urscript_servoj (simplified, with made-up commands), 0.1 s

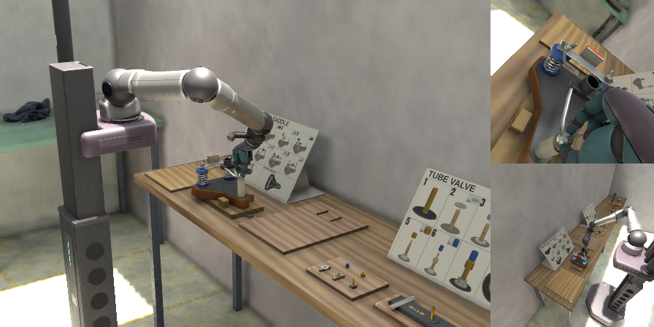R joints 71 82 60 95 -39 53 -92, 447 -114 138, -1 0 -100, 6 100 0, 4, tips 15 34 123, 16 62 124, 6 44 71, -10 40 63, -21 39 57. Torso joints 892. Base. Camera -671 -1841 867, 52 79 -32, 83 -55 -1
servoj([1.2459, 1.4343, 1.0433, 1.6532, -0.6848, 0.9200, -1.6138])
rq_move(245)
set_thumb([0.015, 0.034, 0.123])
set_index([0.016, 0.062, 0.124])
set_middle([0.006, 0.044, 0.071])
set_ring([-0.010, 0.040, 0.063])
set_little([-0.021, 0.039, 0.057])
set_torso([0.892])
set_base([0.000, 0.000, 0.0000])

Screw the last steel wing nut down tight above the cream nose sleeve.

servoj([1.3032, 1.3697, 0.9843, 1.7842, -0.6694, 0.6363, -1.3760])
rq_move(255)
set_thumb([0.015, 0.038, 0.122])
set_index([0.016, 0.057, 0.124])
set_middle([0.006, 0.044, 0.068])
set_ring([-0.010, 0.040, 0.060])
set_little([-0.020, 0.039, 0.055])
set_base([0.000, 0.000, 0.0003])
